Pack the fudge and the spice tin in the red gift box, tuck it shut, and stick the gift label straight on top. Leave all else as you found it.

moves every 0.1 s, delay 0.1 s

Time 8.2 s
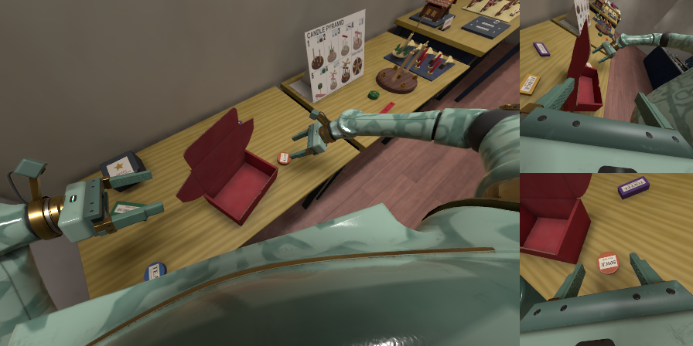C561 R534639356431571512518501598081e612560305 L447585289580534550560468426110e417608204

hold
hold
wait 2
R498504499
R496510499500500500497
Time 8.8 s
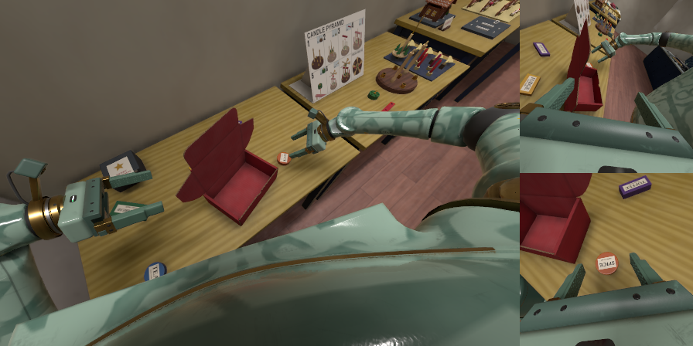C561 R533639357432572511516500599081e612560306 L447585289580534550560468426110e417608204

R493518498
R490524498
R490524499500500500497
R492521499
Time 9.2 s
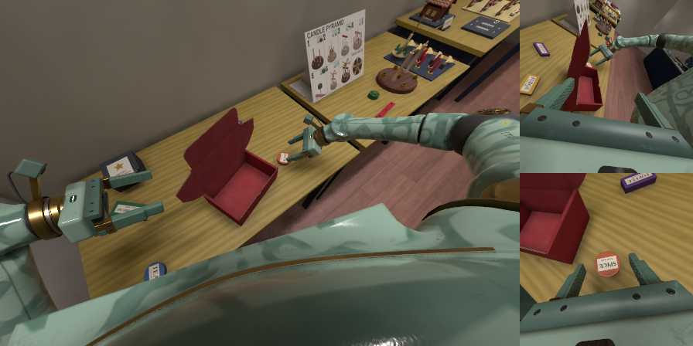C561 R530647356431572511516500599078e608565307 L447585289580534550560468426110e417608204

R494517500500500500497
R495513500
R496509500500500500497
R498505500
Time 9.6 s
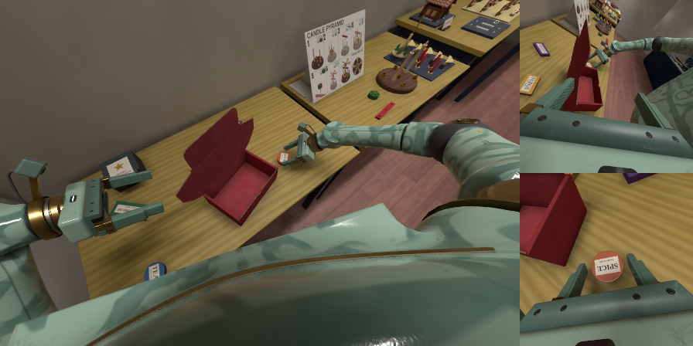C561 R527655356431572510515500599072e603571307 L447585289580534550560468426110e417608204

R499502500501500500497
hold
R500500500500500500497
hold
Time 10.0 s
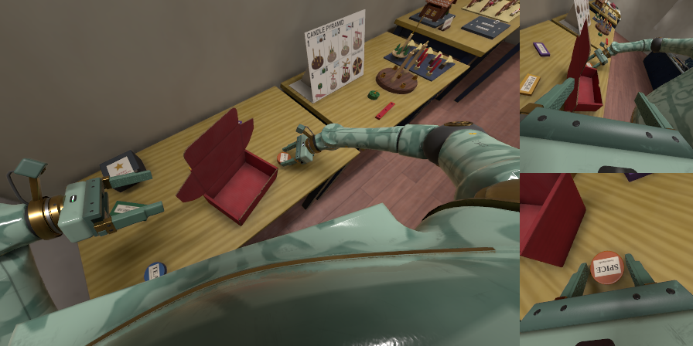C561 R527656356431572511515500599066e602572307 L447585289580534550560468426110e417608204

R500500500500500500497
hold
R500498499500500500497 L500500500
R500493499e503491504 L498503504500500501500
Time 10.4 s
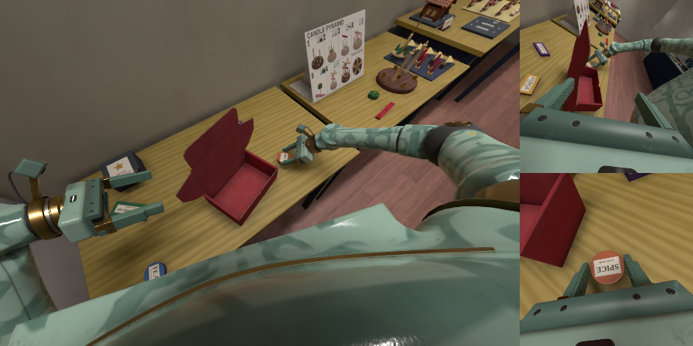C561 R527656356431572511515500599060e602572307 L447585289580534550560468426110e417608204

R500486499e505486504 L494507510500499503500
R499476497500498500496e509482503 L489513519500499505500
R497467492500495500509e512478502 L484518527499499506497
R494466482500490500500 L481524534499498508500
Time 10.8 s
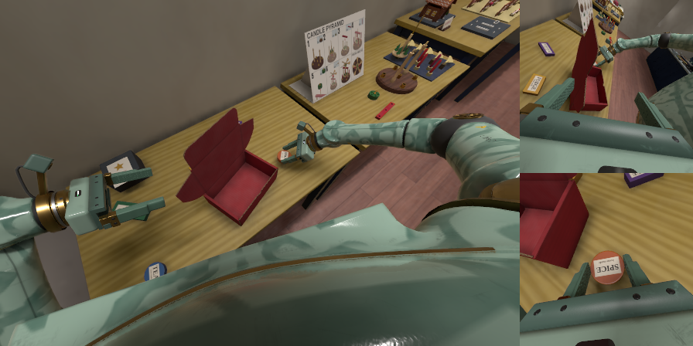C561 R526650356431572510515500599059e604567308 L444588294578537550561470427110e414608207

R490466474500486500500 L480528539500497509497
R488468469499483500500 L483532540500497510500
R486469467499481500500 L487535539499497510497e497499526
R483473467499481501500 L493537538499497510500e504501526
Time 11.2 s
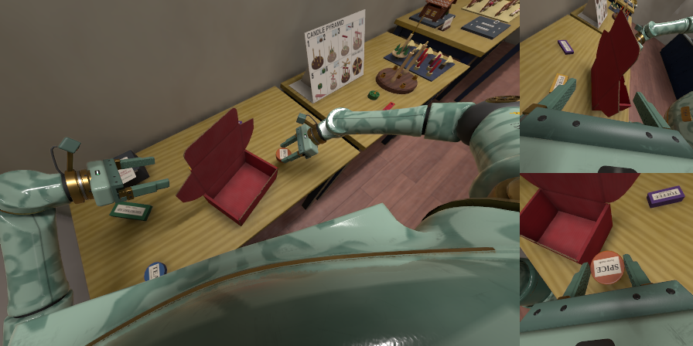C561 R523636346431572497496500600060e609558309 L437600310571547552567477429104e409605217

R479479468500481501500 L497539538499497510497e507501525
R474486469500481501500 L499540538500497510500e509501525
R470491470499481500500 L500541538500497510497e512501527
R467497472499481500500 L499540537499497510500e513500528
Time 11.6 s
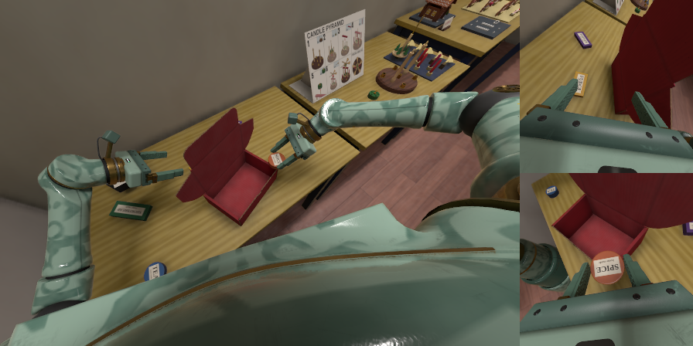C561 R514626332434572478468500595060e607555311 L435617327562558553571486431098e411606228

R464501473500481501500 L500539537499497510497e509496528
R463503473500482501500 L500537533500498509500e505494526
R463503473500482500500 L500531528500498508497
R463503473500482500500 L500521520500498506500
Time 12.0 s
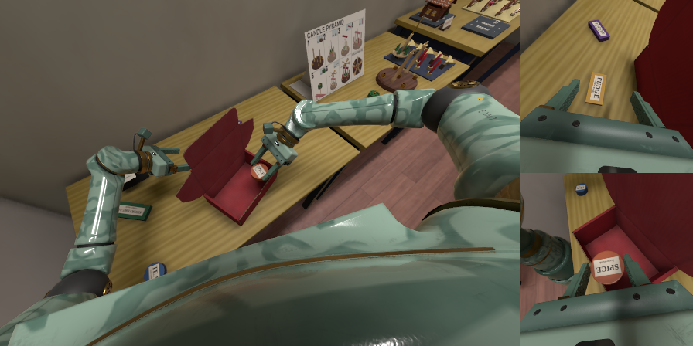C561 R499627320442571460443500582060e593559319 L435634342552566554574495433092e414604240

R463502473500482501500 L501512512500498504497e503497510
R468502477500484501500 L500506505
R473502481500487500500 L500501501500500500497
R482501486500491500500 L500499500500500500500
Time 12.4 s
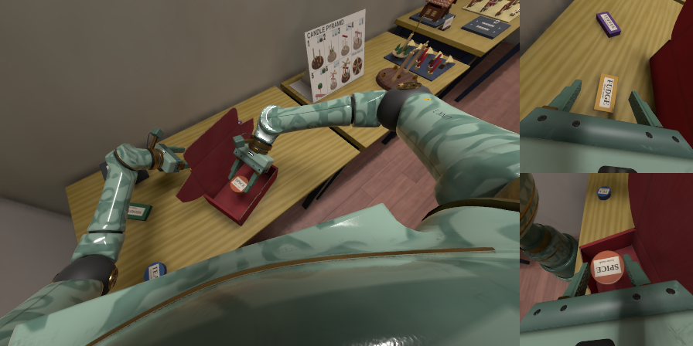C561 R483628309455571446423500564060e574563324 L435641348547570554576500435086e416603245

R489500491500495500500 L500499500500500500497
hold
R499500499500499500500 L501499499500500500497
hold
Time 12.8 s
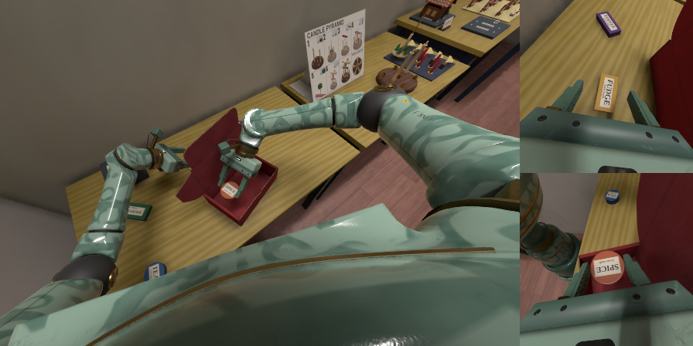C561 R478628305460571442417500556060e566564325 L435641348547570554576500435080e416602246

L500500499500500500497
hold
L500499500500500500497
hold
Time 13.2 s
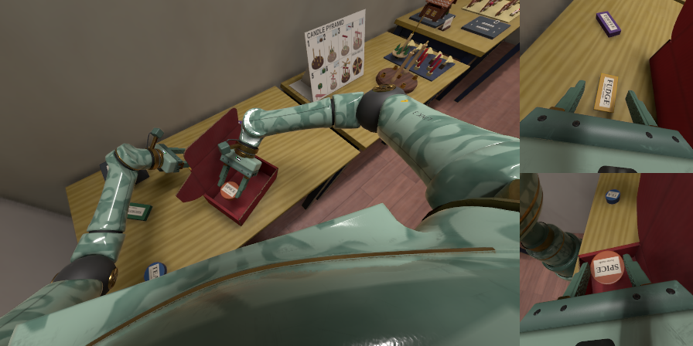C561 R478629305461571441417500556060e566564325 L435641348547570554576500435074e416602246

L500500500500500500497
R500501500
R501509503
R501518506
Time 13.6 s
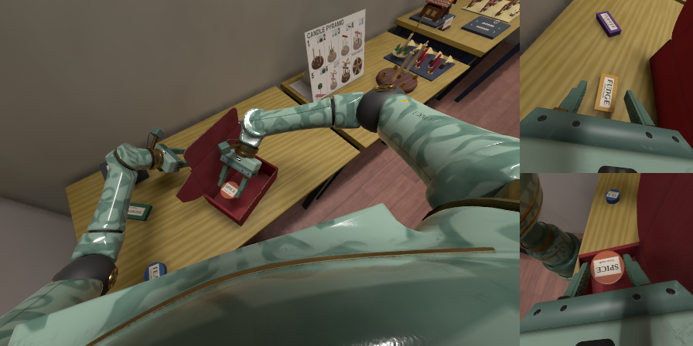C561 R478629305461571441417500556060e566564325 L435641348547570554576499435068e416602246

R501527505
R500532502
R500534501
R500533500
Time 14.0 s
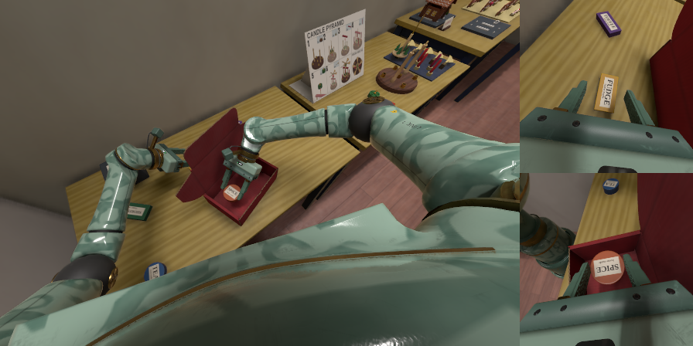C561 R478640307461570441417501556060e563571322 L435641348547570554576500435068e416602246

R501529500
R501523500
R500516500
R500510499
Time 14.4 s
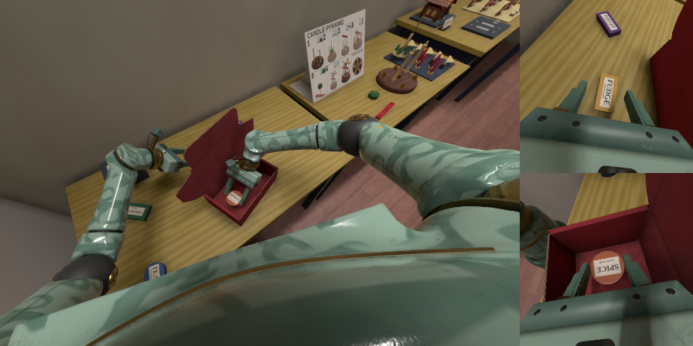C561 R478652307461571441417501556060e559578318 L435641348547570554576500435068e416602246

R500505500
R500503500
hold
R500502499500500500516
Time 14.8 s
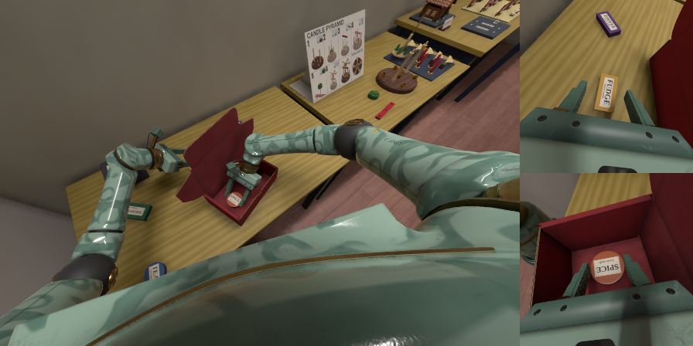C561 R478655307461571441417500556060e558580317 L435641348547570554576500435068e416602246

hold
hold
hold
hold
hold
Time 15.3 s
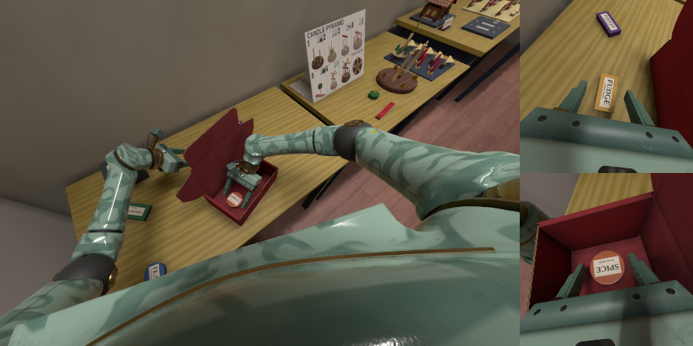C561 R478656307461571441417500556076e558580316 L435641348547570554576500435068e416602246

hold
R501495500 L502504500
R501488500 L504509501501500500497
R500477500 L507517502
R500467500e511479513 L509524502500500500497
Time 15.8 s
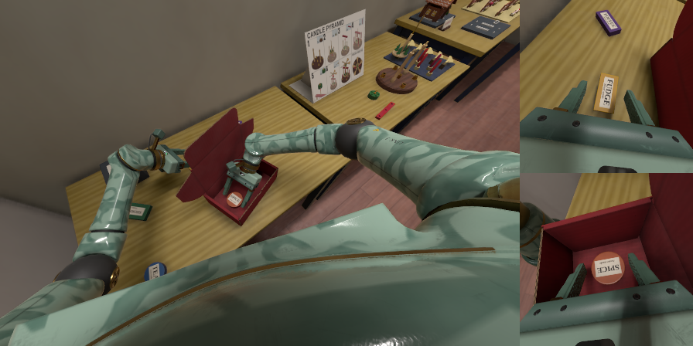C561 R478654307461571441417500556076e559579317 L435643349547569554576500435065e417603246

R500458499500500500500 L509524503
R502455501500501500500 L507520504500500500497
R511459508500505500500 L505516504
R522468516500509500500 L504513503500500501497
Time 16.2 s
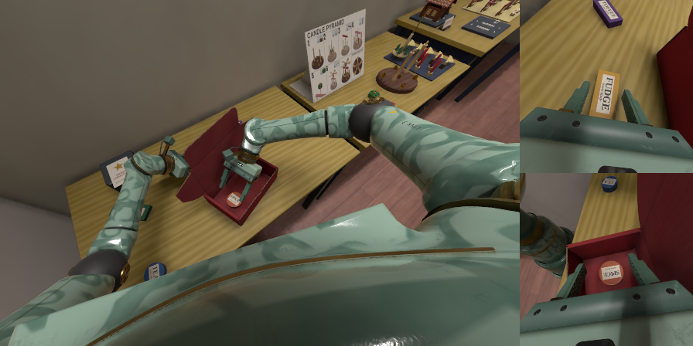C561 R478637307460571442418500557076e565569323 L439653350548569554575499434059e421603249

R532476524500513500500 L502508502
R538480528499517500497 L501504501500500500497
R540482530499518500500 L501502501
R540482531500518500497 L501500500500500500497
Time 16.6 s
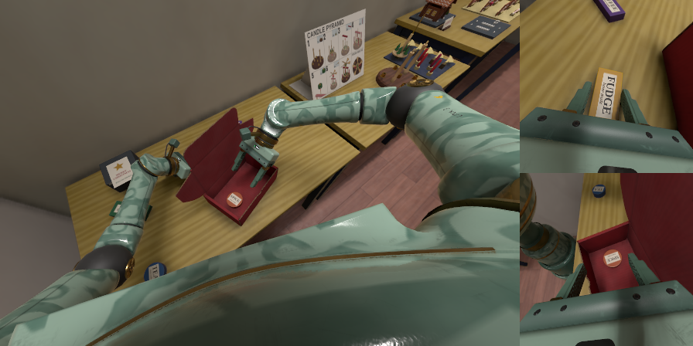C561 R491625317450571451430500572073e583560323 L440657351548570554575500434053e423603251

R537483531500517500500
R534484533500517499500 L499500499500500500497
R524485536500518499500
R512486539500518500500
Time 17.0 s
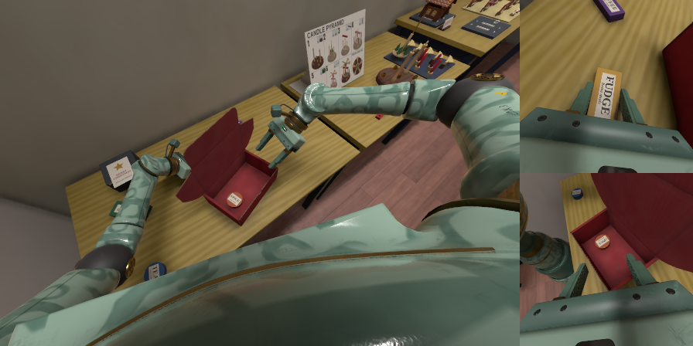C561 R507618331439571466452500588070e600554316 L440657351548569554575500434047e423603251

R499487543500518500500e497490504
R489488546500517499500
R483490543500515499500
R483493537500514500500
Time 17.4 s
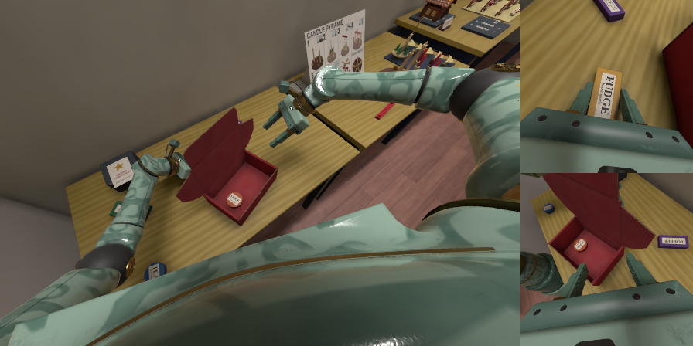C561 R508612350432572484477500597070e600550317 L440657351548569554575500434047e423603251

R487495527501510500500
R492497516501506500500
R496498507
hold
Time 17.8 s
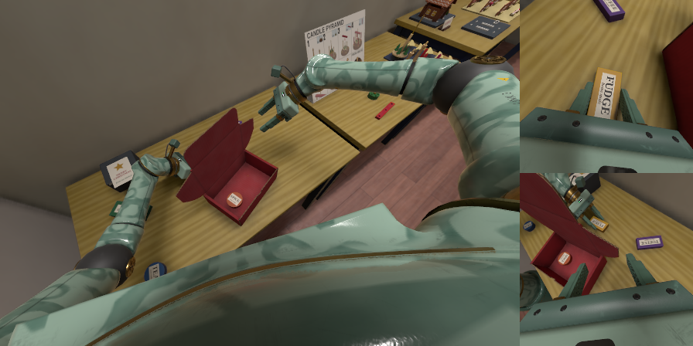C561 R503610362431572494492500600070e594549321 L440657351548569554575500434047e423603251

hold
hold
hold
R500495500 L500493500
R500489500 L499485499
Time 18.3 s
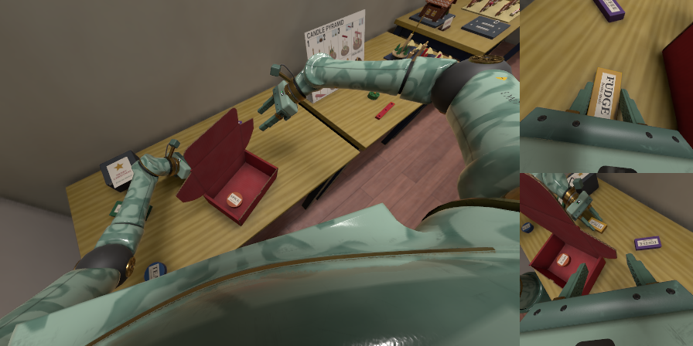C561 R502610363431572495493500600070e594549321 L440657351548569554575500434047e423603251

R500478499 L496473498e493501493
R500470498 L490466496
R500466499 L477464492
R500467499 L466466489
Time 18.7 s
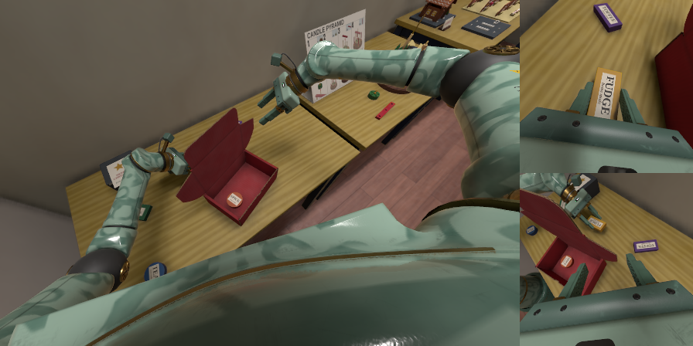C561 R502601363431572495493500600070e595545321 L438647350547570554575500434047e420603248

R500475499 L460467488
R500485499 L460467487e472490491
R500492500 L459466487e473488491
L458467487e473485492
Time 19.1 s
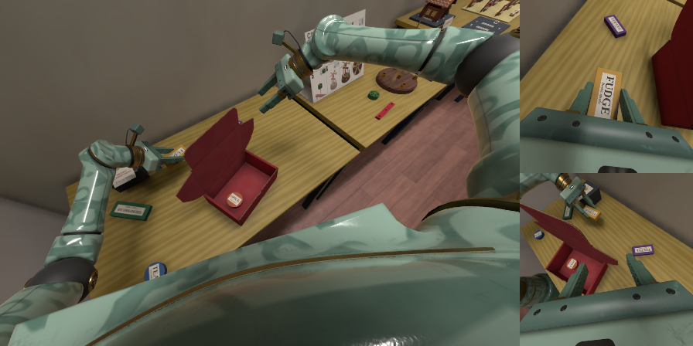C561 R502590363431572495493500600070e597540321 L422633345547570554576500434047e407599244

L458466487e473482493
L459467487e474482494
L463470489
L469475490
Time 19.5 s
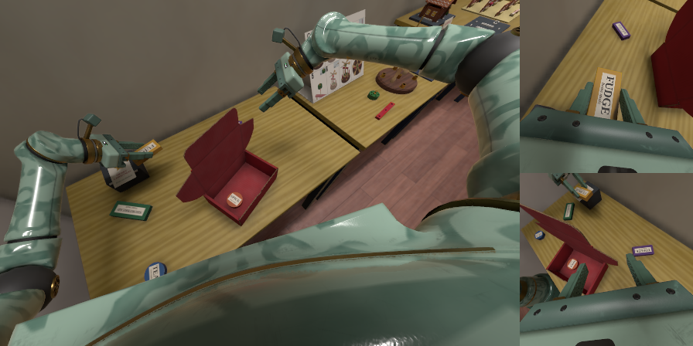C561 R502590363431572495493500600070e597540321 L403618340547569554576500435047e396592240

L478482493
L486488496
L494495498
hold
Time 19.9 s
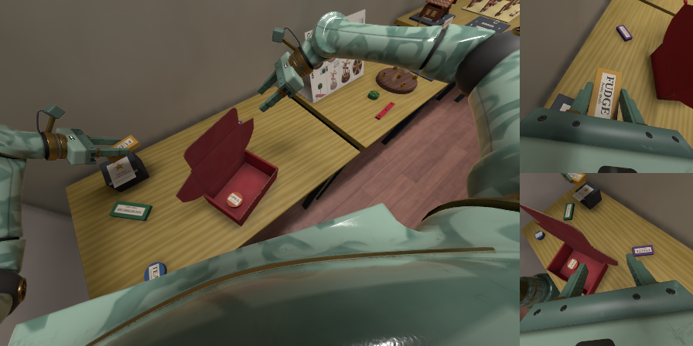C561 R502590363431572495493500600070e597540321 L393610337548569554575500434047e389586239

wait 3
R500499499
hold
hold
R501499499 L500499499
B499497503
B497492509
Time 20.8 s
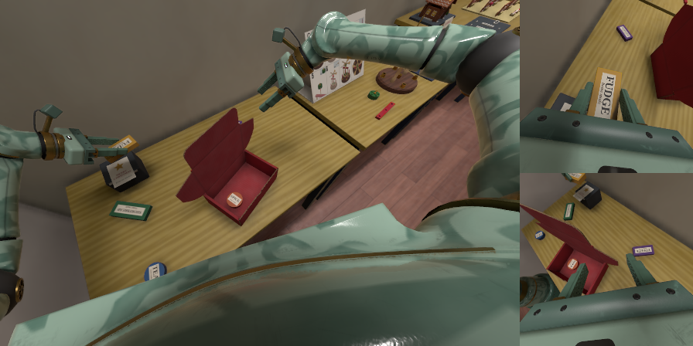C561 R502590362431572495493500600070e597540321 L393610336548569554575500434047e389586239

B495485516
L502498499500500501500 B493479523
B492474529
B491469534
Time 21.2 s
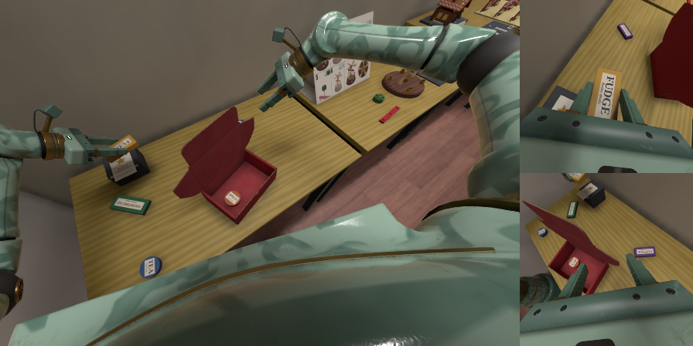C561 R502590362431572495493500600070e597540320 L393610336547570554575500434047e388586240

B489464538
B488460543
B487457547
B486454551
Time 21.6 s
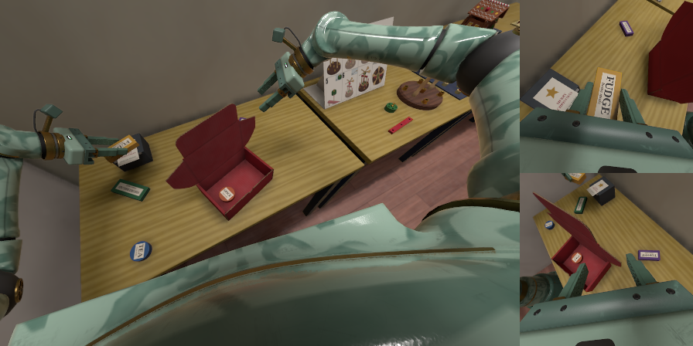C561 R502589363431572495493500600070e596540319 L393610336547570554575500434047e387586241

B486451554
B486449555
B485449555
R501500500 B485450554
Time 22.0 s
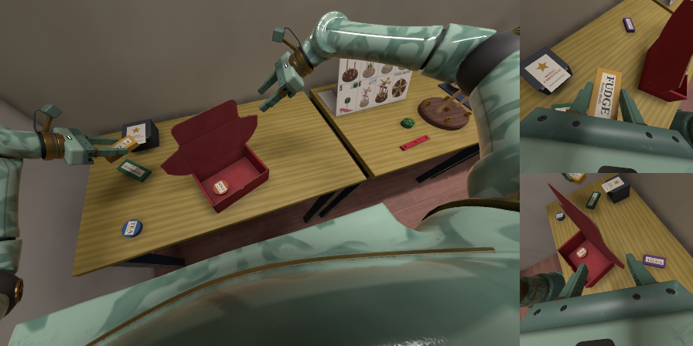C561 R502589363431572495493500600070e596540319 L393610336547570554576500434047e386586241

B486451553
L499500500 B486452552
B487454550
B487457546
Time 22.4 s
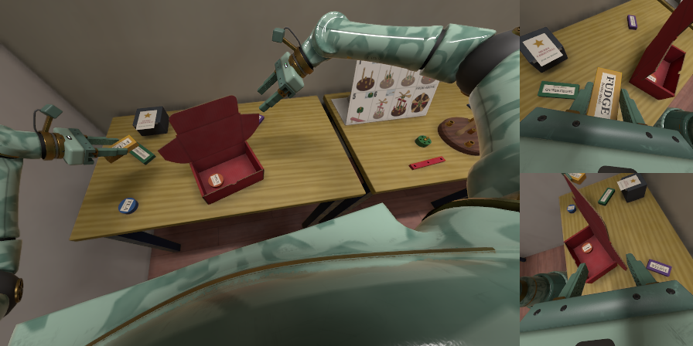C561 R502590362431572495493500600070e596540319 L393610336547570554576500434047e387586241

B488461542
B490466537
B491471532
B492475527
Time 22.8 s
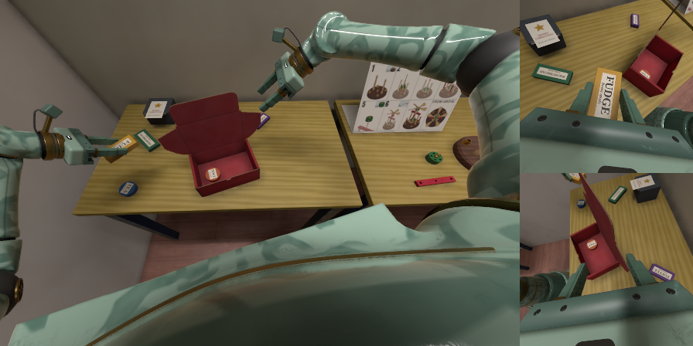C561 R502590363431572495493500600070e596540320 L393610336547570554576500434047e387586240

B494481521
B496488514
B498494507
hold
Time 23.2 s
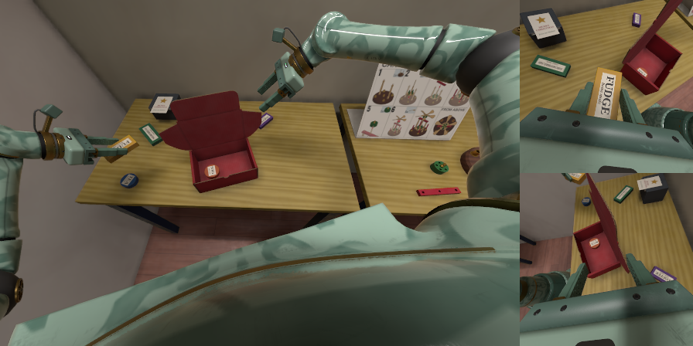C561 R502590363431572495493500600070e596540321 L392610336547570554576500434047e388586239

hold
hold
hold
L506500498500501500500
L513501497500502500500
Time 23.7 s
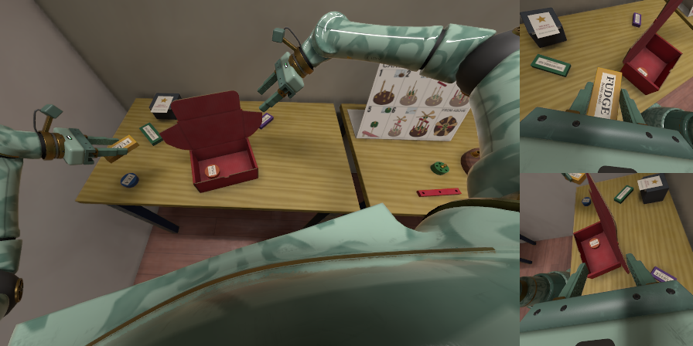C561 R502590362431572495493500600070e597540321 L393610336547570554575500434047e389586239

L524502495500504500500
L534503493500506500500
L544504491500508500500
L550506489500509500500e512513497
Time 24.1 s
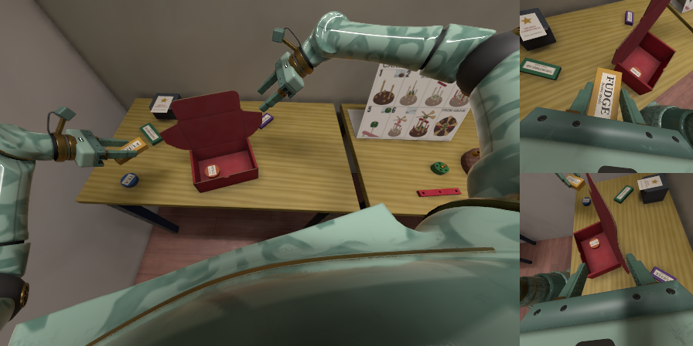C561 R502590363431572495493500600070e597540321 L402611335550570551572500430047e390588237

L552506491500510500500e515513500
L552507494500510500500e514511504
L551508499500510500500e515509509
L549510503500509499500e517508514
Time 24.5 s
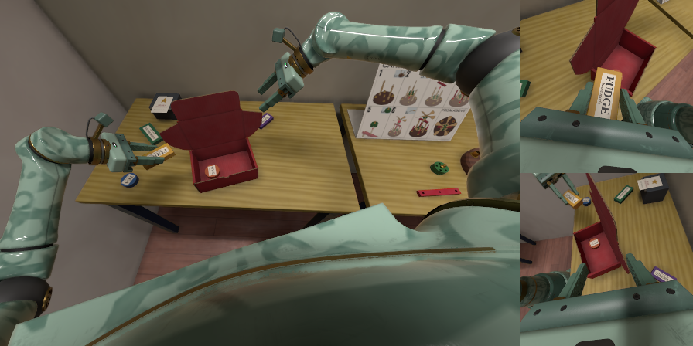C561 R502590363431572495493500600070e597540321 L424614331556570544561501421047e396594237

L547510507500509500500e519506518
L546512511500509500500e521505523
L545513516500509500500e523503527
L545514519500509500500e526500530
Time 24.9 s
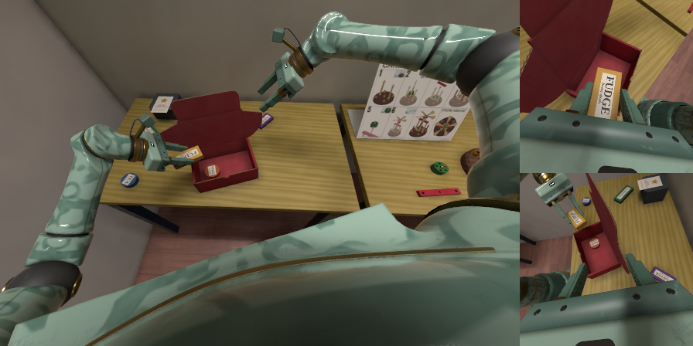C561 R502590363431572495493500600070e597540321 L446619335562570535549500413047e404597244

L544514520500509500500e528497531
L543513520500509500500e529495531
L539512518500508500500
L533510516500506500500
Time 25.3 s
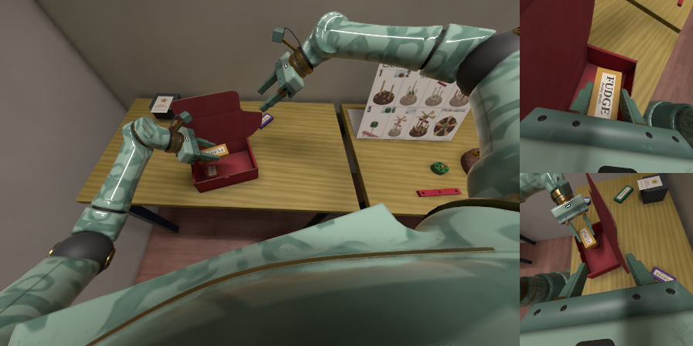C561 R502590363431572495493500600070e597540321 L466626343566571525536500407047e417596258

L523507511501504500500
L513504506501503500500
L505501502
L501500501
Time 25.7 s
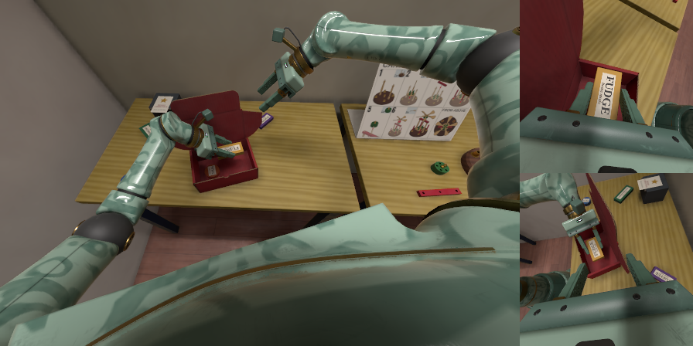C561 R502590362431572495493500600070e597540321 L477629348568571520529500404047e424593266

hold
hold
hold
hold
L499502499
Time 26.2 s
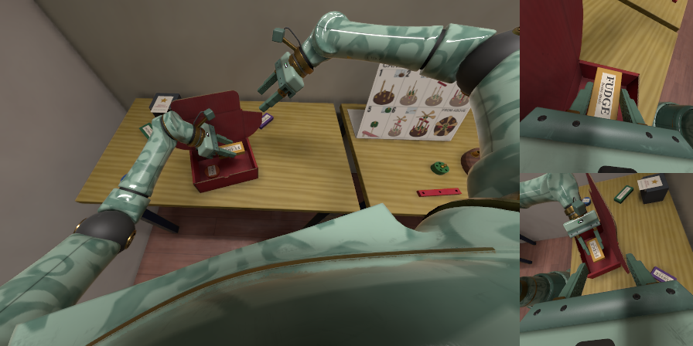C561 R502590362431572495493500600070e597540321 L477629349568571520529500404047e425593266

L500507499
L501514499
L501520499
L501525500
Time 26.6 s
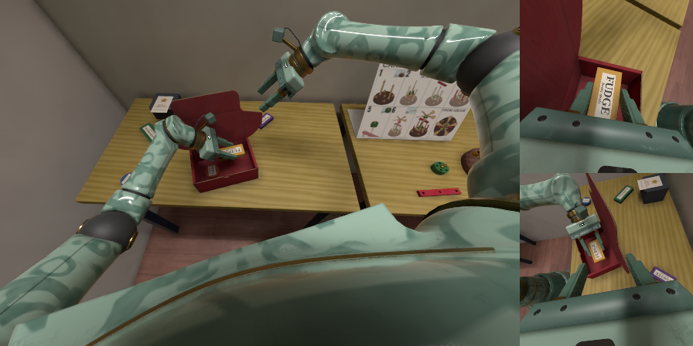C561 R502590362431572495493500600070e597540321 L477634349568571520529500404047e426593266

L501530500
L501532499
L501530499
L500525500
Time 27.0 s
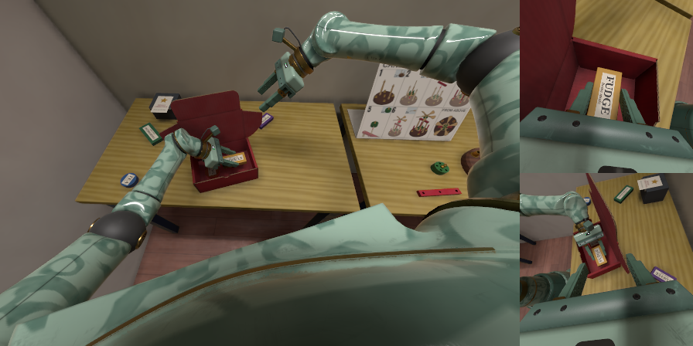C561 R502590362431572495493500600070e597540321 L478648348568570520528500404047e430594266

L500519500
L499513500
L499509499
L500505500
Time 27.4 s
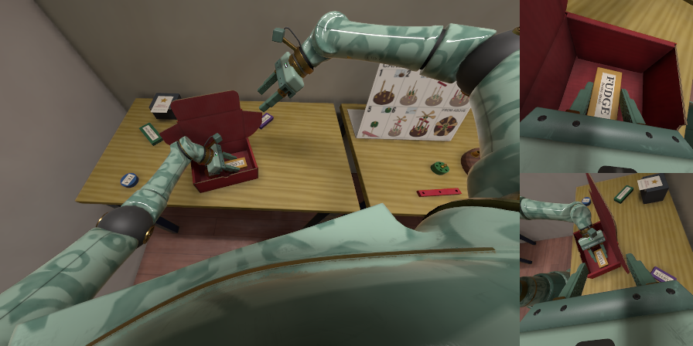C561 R502590362431572495493500600070e597540321 L478656348568570520528500404047e434592269

L500502500
hold
L500502499500500501515
hold
